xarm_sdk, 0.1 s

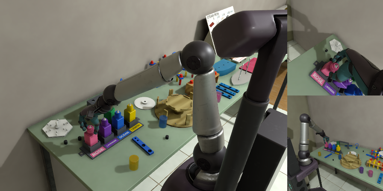R 532 146 110, -2 -1 -100, 98 20 -2, 38, tips 15 21 125, 24 73 126, 6 73 126, -10 40 66, -22 39 60. Base. Camera -188 667 880, 53 -63 -56, -74 -67 5
arm.set_servo_cartesian([532.1, 146.4, 109.7, -179.0, 0.1, 101.5])
arm.set_gripper_position(332)
arm.move_thumb(15.2, 20.7, 124.6)
arm.move_index(23.9, 73.2, 126.0)
arm.move_middle(5.9, 73.2, 125.5)
arm.move_ring(-9.8, 40.4, 66.2)
arm.move_little(-21.5, 39.1, 59.6)
base.move(0.0, 0.0, 0.0)

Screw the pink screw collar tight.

arm.set_servo_cartesian([533.2, 145.2, 110.9, -179.3, -0.2, 120.5])
arm.move_thumb(15.0, 20.2, 124.6)
arm.move_index(23.9, 73.8, 125.9)
arm.move_middle(5.9, 73.1, 125.5)
arm.move_ring(-9.9, 40.5, 65.7)
arm.move_little(-21.3, 39.0, 59.6)
